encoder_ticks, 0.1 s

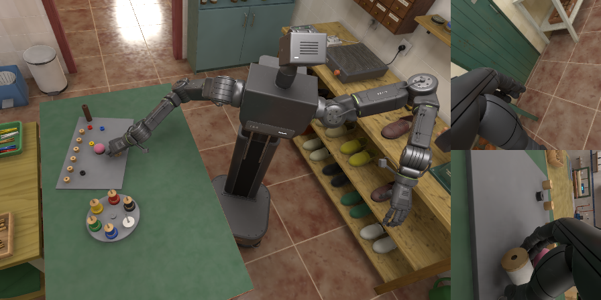R joints -45 36 40 107 7 -63 25, 200 -649 30, -35 -39 -85, 74 -67 0, 42, tips 13 12 104, 20 66 105, 6 67 106, -8 34 56, -18 33 50. L joints 32 122 -31 126 101 -43 23, 393 410 333, 0 0 -100, -100 0 0, 81, tips 13 10 103, 18 -89 104, 3 -90 105, -11 -90 102, -24 -88 86. Torso joints 816. Base. Camera 920 -145 1156, -61 -1 -79, -18 98 12
1539,2455,2507,3262,2124,1333,2330,42,13,12,104,20,66,105,6,67,106,-8,34,56,-18,33,50,2408,3439,1694,3481,3196,1556,2315,81,13,10,103,18,-89,104,3,-90,105,-11,-90,102,-24,-88,86,816,0,0,2048

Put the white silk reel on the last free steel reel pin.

1539,2455,2507,3262,2124,1334,2330,38,13,15,104,20,63,105,6,64,106,-8,34,56,-18,33,49,2408,3439,1694,3481,3196,1556,2315,81,13,10,103,18,-89,104,3,-90,105,-11,-90,102,-24,-88,86,816,0,0,2048
